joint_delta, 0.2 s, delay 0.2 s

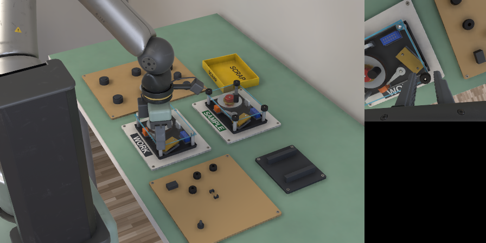R joints 14 48 -68 140 72 46 152, 137 -308 860, 0 0 -100, -94 35 1, 27. Torso joints 528. Base. Camera -770 95 1657, 71 -36 -60, -46 -89 -2

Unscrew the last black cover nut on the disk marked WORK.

R510480516500486478338483
